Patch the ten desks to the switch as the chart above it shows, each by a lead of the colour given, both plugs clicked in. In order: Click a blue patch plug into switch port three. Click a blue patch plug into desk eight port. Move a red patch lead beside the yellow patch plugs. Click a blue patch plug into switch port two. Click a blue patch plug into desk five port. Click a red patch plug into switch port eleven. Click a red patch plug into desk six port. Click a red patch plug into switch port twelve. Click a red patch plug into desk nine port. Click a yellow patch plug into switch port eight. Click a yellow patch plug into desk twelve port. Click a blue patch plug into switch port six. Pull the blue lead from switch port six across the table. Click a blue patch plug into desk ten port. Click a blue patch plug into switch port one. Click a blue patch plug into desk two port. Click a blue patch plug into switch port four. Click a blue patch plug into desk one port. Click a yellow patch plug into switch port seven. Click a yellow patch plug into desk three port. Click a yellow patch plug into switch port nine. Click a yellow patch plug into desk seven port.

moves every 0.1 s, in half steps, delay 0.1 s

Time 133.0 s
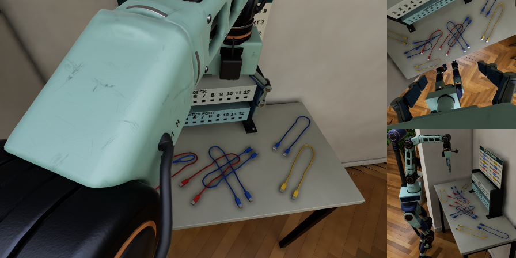C550 R512597335500600500600500499138e479537255

hold
B500499500
B501496500
B501492500
B502489500
B502485500
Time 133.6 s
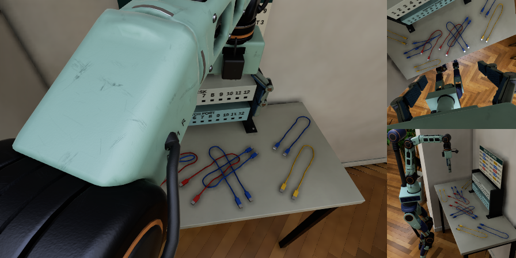C550 R514597335500600500600500499138e481537255

B503482500
B504479500
B504476499
B504472499
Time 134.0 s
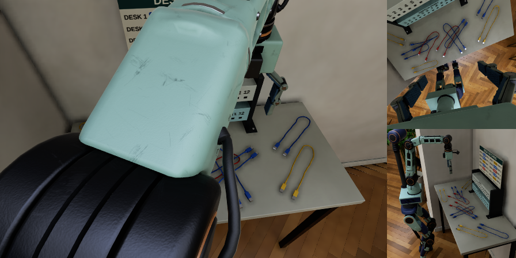C550 R521597337500600500600500499138e488537256

B505470500
B506468500
B506466500
B506464499
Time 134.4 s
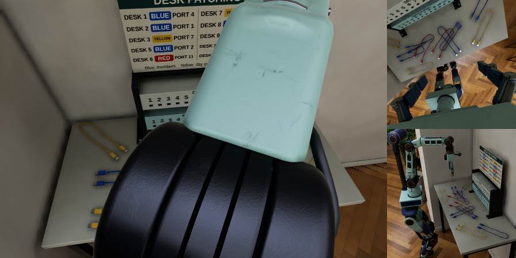C550 R535597339500600500600500499138e501537258

B505463499
B506462500
B506463500
B506462499
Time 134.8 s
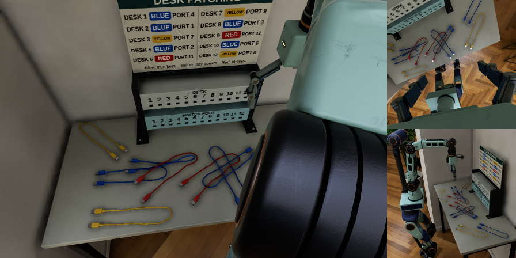C550 R553597341500600500600500499138e522537261

B506463499
B506463500
B506464500
B506465500
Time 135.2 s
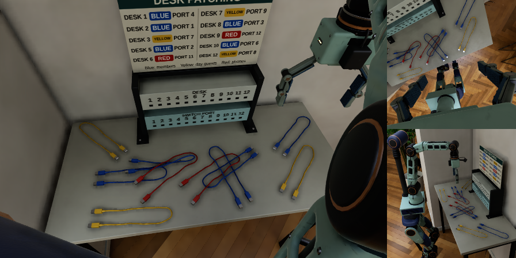C550 R568597343500600500600500499138e534537263

B506467499
B505469499
B505471500
B504473500
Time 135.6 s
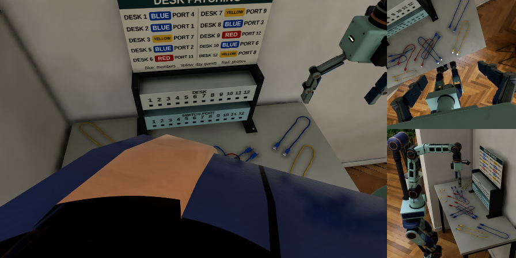C550 R585597346500600499600500499138e552537266

B504477500
B503481500
B503484500
B502487500
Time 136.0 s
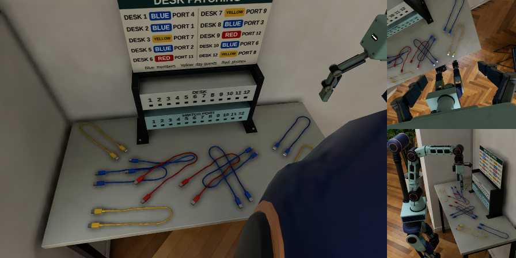C550 R594597347500600499600500499138e560537267

B501490500
B501494500
hold
hold
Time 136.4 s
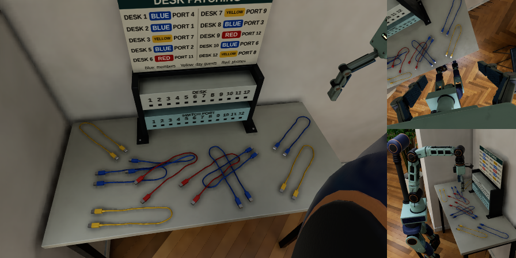C550 R598597348500600500600500499138e564537268

hold
hold
hold
hold
R488528510504506499460
